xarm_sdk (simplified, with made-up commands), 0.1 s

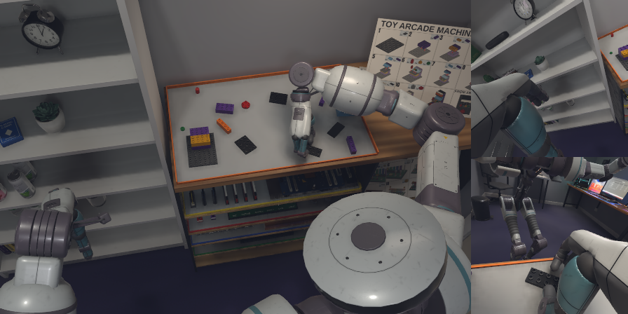R 623 -257 14, -28 -15 -95, -63 78 6, 17, tips 24 32 133, 26 85 135, 9 54 93. L 561 473 274, 0 0 -100, -100 0 0, 119, tips 21 14 152, 30 -130 154, 6 -130 154. Camera 28 340 1183, 49 -26 -83, -47 -88 0
right.set_servo_cartesian([623.1, -256.8, 14.3, 176.3, -18.1, -139.9])
right.set_gripper_position(121)
right.move_thumb(24.2, 32.1, 133.3)
right.move_index(25.6, 84.8, 135.0)
right.move_middle(8.5, 54.3, 93.2)
left.set_servo_cartesian([561.3, 472.6, 274.3, 180.0, 0.0, -90.0])
left.set_gripper_position(850)
left.move_thumb(21.4, 13.5, 151.9)
left.move_index(29.9, -129.6, 153.6)
left.move_middle(5.7, -130.1, 154.5)

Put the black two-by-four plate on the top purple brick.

right.set_servo_cartesian([623.1, -256.8, 6.3, 176.3, -18.0, -140.0])
right.move_thumb(24.0, 32.7, 132.7)
right.move_index(25.9, 84.3, 135.1)
right.move_middle(8.6, 54.3, 93.3)
left.set_servo_cartesian([561.3, 472.4, 274.4, 180.0, 0.0, -90.0])
